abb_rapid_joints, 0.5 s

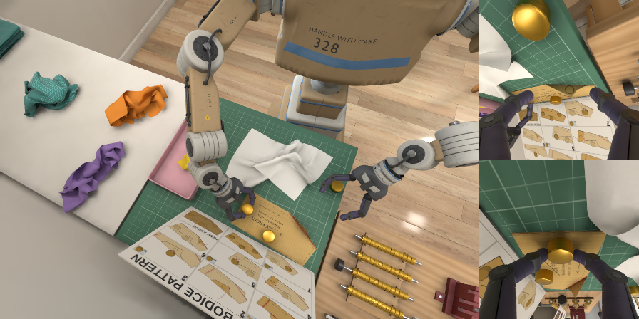R joints 102 19 -125 52 -38 38 -17, 588 -193 803, 17 44 -88, -93 36 0, 28, tips 0 -21 146, 0 24 146. L joints 86 26 -79 96 -59 -19 20, 515 48 853, 43 -49 -76, 69 72 -8, 75, tips 0 49 146, 0 -43 147. Torso joints 384. Base. Camera 674 -141 1522, -32 -15 -94, -24 97 -7
T_ROB_R: MoveAbsJ [102.2,19.1,-125.4,51.9,-38.3,38.2,-17.1], vmax, fine, tool0;
T_ROB_R: g_MoveTo 28.1;
T_ROB_R: Set_thumb [0.0,-20.9,145.6];
T_ROB_R: Set_index [0.0,23.8,146.1];
T_ROB_L: MoveAbsJ [85.7,25.6,-79.0,96.4,-58.8,-18.9,19.7], vmax, fine, tool0;
T_ROB_L: g_MoveTo 75.5;
T_ROB_L: Set_thumb [0.0,49.5,146.5];
T_ROB_L: Set_index [0.0,-42.6,146.7];
Set_torso [383.7];
Set_base [0.0,0.0,0.0];

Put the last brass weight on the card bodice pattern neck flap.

T_ROB_R: g_MoveTo 13.1;
T_ROB_R: Set_thumb [0.0,0.5,136.7];
T_ROB_R: Set_index [0.0,-7.4,132.4];
T_ROB_L: MoveAbsJ [83.4,34.7,-78.5,111.2,-58.0,-20.3,16.1], vmax, fine, tool0;
T_ROB_L: g_MoveTo 60.9;
T_ROB_L: Set_thumb [0.0,39.9,146.4];
T_ROB_L: Set_index [0.0,-39.5,146.5];
